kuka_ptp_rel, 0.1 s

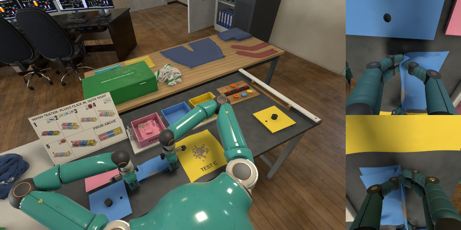R joints 124 54 -77 130 100 -85 -77, 353 -51 23, -1 1 -100, -100 0 1, 0, tips 0 -4 142, 12 5 144, -12 4 144. L joints 130 75 -88 140 -78 78 91, 349 149 24, -1 0 -100, 100 1 -1, 0, tips 0 6 142, 12 -7 145, -12 -5 144. Torso joints 336. Base. Camera -85 67 850, 66 -24 -71, -42 -90 -9

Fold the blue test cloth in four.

R: GRIP(19.3)
R: SET_thumb({thumb_x 0.0, thumb_y -7.4, thumb_z 2.0})
R: SET_index({index_x 0.0, index_y 6.2, index_z 1.1})
R: SET_middle({middle_x 0.0, middle_y 6.2, middle_z 1.1})
L: GRIP(19.0)
L: SET_thumb({thumb_x 0.0, thumb_y 7.4, thumb_z 1.1})
L: SET_index({index_x 0.0, index_y -6.1, index_z 1.1})
L: SET_middle({middle_x 0.0, middle_y -6.2, middle_z 0.1})
